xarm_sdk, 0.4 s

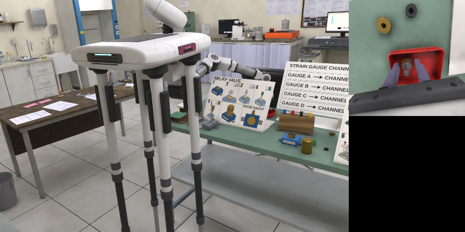R 798 -294 30, 0 1 -100, -8 -100 -1, 38. Base. Camera -995 -805 696, 77 53 -35, 54 -84 -7
arm.set_servo_cartesian([797.5, -293.9, 29.7, -179.5, -0.2, -4.6])
arm.set_gripper_position(296)
base.move(0.0, 0.0, 0.0)

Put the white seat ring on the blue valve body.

arm.set_servo_cartesian([795.9, -294.1, 124.5, -179.3, 0.1, -9.2])
arm.set_gripper_position(358)
